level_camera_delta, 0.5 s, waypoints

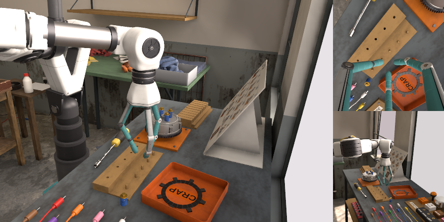R -47 395 627, 1 100 0, 99 -1 -15, 29, tips 0 -21 200, 18 11 199, -18 10 199. Base. Camera 482, 2 40 92, 100 -4 0

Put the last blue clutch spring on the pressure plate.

R462533383499407500501t500499500i499500501m500500500 B500499500
